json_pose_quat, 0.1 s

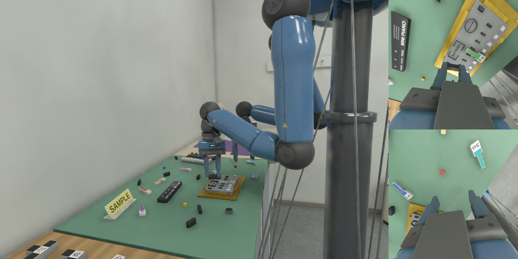R 246 -184 862, 3 -5 -100, -85 -53 0, 73. L 323 83 875, 0 0 -100, -95 -32 0, 31. Base. Camera 95 885 1161, 34 -93 -15, -94 -33 -5
{"right": {"position": [0.246, -0.184, 0.862], "rotation": [0.015, 0.874, -0.484, 0.025], "gripper": 0.073}, "left": {"position": [0.323, 0.083, 0.875], "rotation": [0.001, -0.813, 0.583, 0.001], "gripper": 0.031}, "base": [0.000, 0.000, 0.000]}

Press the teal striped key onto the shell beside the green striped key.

{"right": {"position": [0.240, -0.224, 0.860], "rotation": [0.026, 0.734, -0.678, 0.028]}, "left": {"position": [0.311, 0.059, 0.874], "rotation": [0.001, -0.773, 0.635, 0.001], "gripper": 0.022}}
